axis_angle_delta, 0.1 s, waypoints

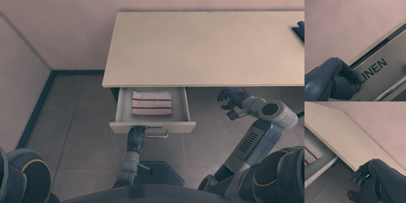R 405 -311 903, 17 3 -98, 97 18 17, 18, tips 15 30 124, 21 63 125, 4 63 125, -13 64 122, -28 65 109. L 330 49 737, 70 -12 -71, -69 12 -71, 0, tips 15 -43 123, 22 -53 126, 4 -49 125, -13 -51 122, -28 -53 109. Base. Head 0 60. Camera 97 0 1450, 50 0 -87, 0 -100 0

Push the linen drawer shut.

right position: 0.0 0.0 -0.1; rotation: -0.16 0.96 -0.23 0.1; gripper: 1.9; thumb: 0.0 -0.1 0.0; index: 0.0 0.1 0.0; middle: 0.0 -0.1 0.0; ring: 0.0 0.0 0.0; little: 0.0 0.0 0.0
left position: 1.4 0.1 0.0; rotation: -0.20 0.74 -0.65 0.3; thumb: 0.0 -0.3 -0.1; index: 0.0 0.2 -0.1; middle: 0.0 -0.1 0.0; little: 0.0 0.0 0.0
base: 0.0 0.0 0.0
head: 0.5 -0.3
